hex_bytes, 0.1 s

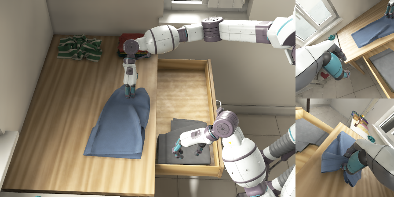R -74 1432 1346, -2 100 -5, -12 -5 -99, 5, tips 23 49 151, 30 74 154, 6 73 153. L 186 1288 868, 0 100 0, 100 0 1, 45, tips 22 -25 153, 30 -91 154, 6 -91 155. Base. Camera 1618, 1 74 67, 100 -1 0

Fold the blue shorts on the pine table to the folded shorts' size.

7FD8027F9800800800FFF8008008008008008008008008008008008008008008009F0800800800800800800800800800800800800
